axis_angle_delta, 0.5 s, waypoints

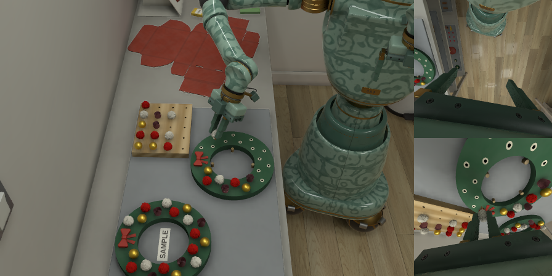R 488 -444 109, 35 -25 -90, 58 82 0, 18. L 348 28 312, 0 0 -100, 0 100 0, 110. Base. Camera 1392 -209 1105, -65 -19 -74, -28 96 0

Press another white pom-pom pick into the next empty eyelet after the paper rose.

right position: 6.6 13.6 -0.3; rotation: 0.89 -0.41 0.19 0.2; gripper: 1.2
left position: 0.0 0.0 0.0
base: 0.0 0.0 0.0
